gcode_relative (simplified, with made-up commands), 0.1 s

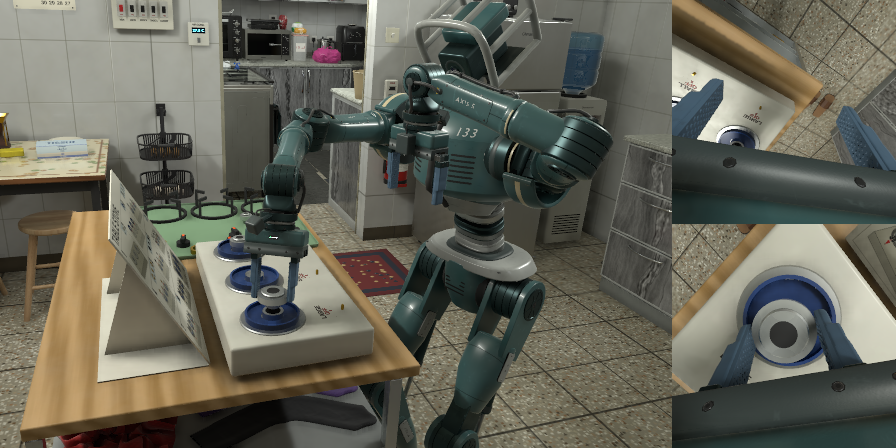R 610 47 121, 20 19 -96, 66 -75 -1, 57. L 332 118 296, 0 0 -100, 0 100 0, 110. Base. Camera 1145 882 632, -59 -73 -35, -79 62 4

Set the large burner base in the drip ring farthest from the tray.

T1 G91 G1 X-0.4 Y-0.4 Z-1.2 A0.0 B0.0 C0.0 S48.2
